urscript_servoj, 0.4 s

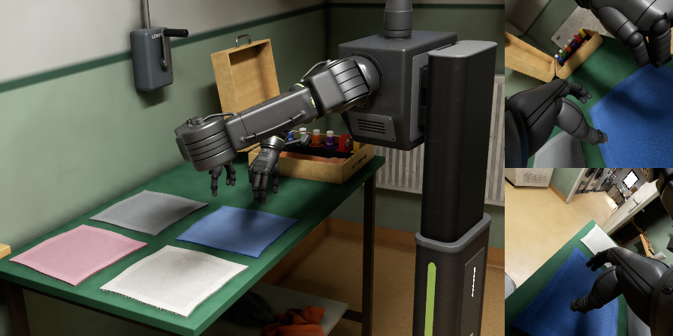R joints 74 6 -100 102 72 -44 -2, 314 177 922, 0 1 -100, -19 98 1, 65, tips 12 1 105, 20 78 106, 6 78 105, -8 34 55, -18 33 50. L joints 58 63 -75 106 100 -51 -49, 451 201 922, 0 -3 -100, -19 98 -3, 66, tips 13 0 105, 20 -78 106, 5 -78 106, -8 -34 55, -18 -33 50. Torso joints 779. Base. Camera -657 1349 1532, 62 -71 -33, -76 -64 -4
servoj([1.2848, 0.0960, -1.7507, 1.7871, 1.2651, -0.7753, -0.0355]) # right
rq_move(49) # right
set_thumb([0.012, 0.001, 0.105]) # right
set_index([0.020, 0.078, 0.106]) # right
set_middle([0.006, 0.078, 0.105]) # right
set_ring([-0.008, 0.034, 0.055]) # right
set_little([-0.018, 0.033, 0.050]) # right
servoj([1.0069, 1.0987, -1.3171, 1.8484, 1.7508, -0.8939, -0.8526]) # left
rq_move(47) # left
set_thumb([0.013, 0.000, 0.105]) # left
set_index([0.020, -0.078, 0.106]) # left
set_middle([0.005, -0.078, 0.106]) # left
set_ring([-0.008, -0.034, 0.055]) # left
set_little([-0.018, -0.033, 0.050]) # left
set_torso([0.779])
set_base([0.000, 0.000, 0.0000])

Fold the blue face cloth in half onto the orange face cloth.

servoj([1.2849, 0.1054, -1.7505, 1.7955, 1.2643, -0.7726, -0.0367]) # right
rq_move(48) # right
set_thumb([0.012, 0.000, 0.105]) # right
set_index([0.020, 0.079, 0.106]) # right
set_middle([0.005, 0.079, 0.105]) # right
set_ring([-0.009, 0.034, 0.055]) # right
set_little([-0.018, 0.033, 0.049]) # right
servoj([1.0107, 1.0934, -1.3194, 1.8514, 1.7416, -0.8952, -0.8404]) # left
set_little([-0.017, -0.033, 0.050]) # left
set_base([-0.006, 0.035, 0.0005])
